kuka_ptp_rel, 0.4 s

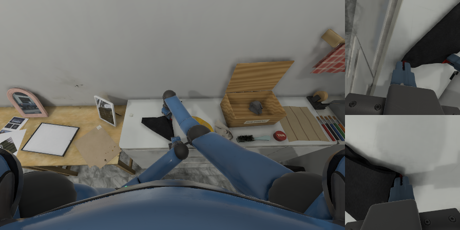R joints -25 39 43 2 -81 -21, 593 26 20, -1 3 -100, 71 -70 -3, 3. L joints -51 -5 102 -29 -82 154, 399 -13 30, 52 11 -85, 83 19 53, 3. Torso joints 717. Base. Head 0 58. Camera 100 0 832, 53 0 -85, 0 -100 0

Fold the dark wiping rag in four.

R: PTP_REL {A1 0.31, A2 -6.23, A3 17.11, A4 0.11, A5 -5.54, A6 9.22}
R: GRIP(4.4)
L: PTP_REL {A1 7.89, A2 -7.20, A3 11.75, A4 8.11, A5 5.15, A6 -8.45}
L: GRIP(4.3)
